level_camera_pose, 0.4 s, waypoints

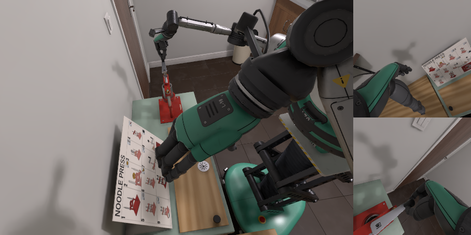R -123 498 885, -1 100 -3, -63 2 77, 9, tips 16 29 124, 16 59 126, 7 45 63, -10 43 56, -21 39 53. L 16 276 156, 0 100 0, 99 0 17, 96, tips 15 12 123, 21 -106 124, 4 -106 125, -13 -107 122, -28 -104 102. Base. Camera 837, -7 75 65, 100 9 0
R469624471499600497437502577009t500500500i500500500m500500500r500500500l500500500 L504569289500600500599500517096t500500500i500500500m500500500r500500500l500500500 B500500500

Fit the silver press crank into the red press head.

R469628471499600496436503577000t502519494i503482493l501500500
